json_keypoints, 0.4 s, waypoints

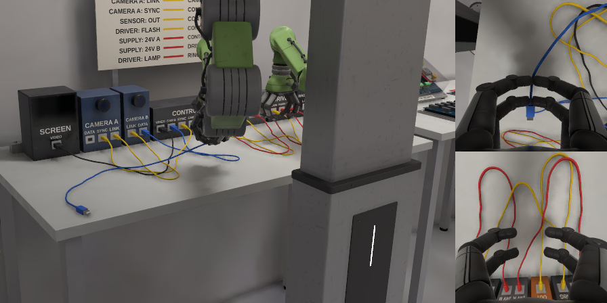R 503 -327 74, 0 1 -100, 6 100 1, 40, tips 19 -28 131, 18 28 131, -18 28 130, -18 -28 131. L 381 21 79, 0 0 -100, 94 35 0, 0, tips 19 9 131, 18 -6 132, -18 -9 130, -18 8 130. Base. Camera -888 917 551, 76 -57 -30, -59 -80 2
{"right": {"points": [502.9, -327.4, 193.7, 501.2, -356.5, 73.5, 504.6, -296.8, 73.8], "thumb": [18.7, -27.8, 130.5], "index": [18.4, 28.1, 130.6], "middle": [-18.4, 27.8, 130.4], "ring": [-18.4, -28.2, 130.7]}, "left": {"points": [381.1, 20.6, 198.7, 390.6, 24.5, 78.7, 371.8, 17.5, 78.6], "thumb": [18.6, 8.9, 131.2], "index": [18.4, -5.5, 131.8], "middle": [-18.4, -8.7, 130.2], "ring": [-18.4, 8.3, 130.4]}, "base": [0.0, 0.0, 0.000]}

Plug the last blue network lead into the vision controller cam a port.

{"right": {"points": [503.1, -326.7, 193.7, 501.4, -356.0, 73.6, 504.8, -296.3, 73.9], "index": [18.4, 28.0, 130.7], "middle": [-18.4, 27.8, 130.5], "ring": [-18.4, -28.0, 130.7]}, "left": {"points": [381.4, 21.1, 198.6, 390.8, 25.0, 78.6, 372.1, 18.0, 78.6], "thumb": [18.6, 3.4, 128.0], "index": [18.4, 3.7, 126.2], "middle": [-18.4, -2.2, 126.7], "ring": [-18.4, 1.9, 126.9]}, "base": [7.7, -13.0, 0.001]}
